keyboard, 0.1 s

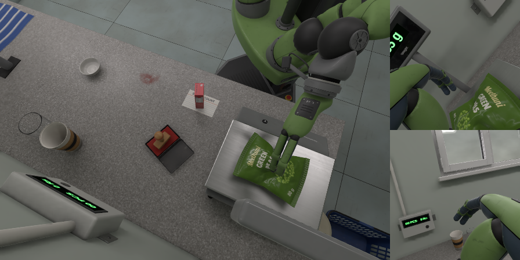R -178 350 599, 11 60 -79, -83 -39 -41, 118, tips 15 -28 141, 23 110 144, 6 110 144. L 207 507 128, 12 93 -34, 57 21 79, 118, tips 15 26 141, 23 -110 144, 6 -110 144. Camera 714, -5 94 33, 100 5 0

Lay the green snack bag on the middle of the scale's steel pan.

L> d8 r11 w18 e2
